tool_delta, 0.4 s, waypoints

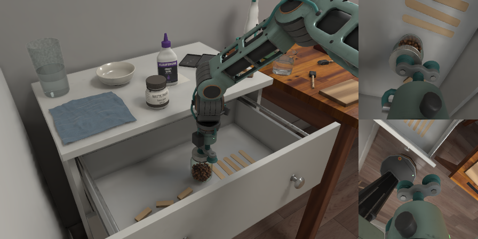R 412 264 643, -13 99 1, 12 0 99, 40. L 70 600 673, 0 100 0, 56 0 -83, 0. Camera 1443, -1 57 82, 100 3 0

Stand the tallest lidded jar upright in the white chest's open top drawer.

R500500500 L500500510498500500500
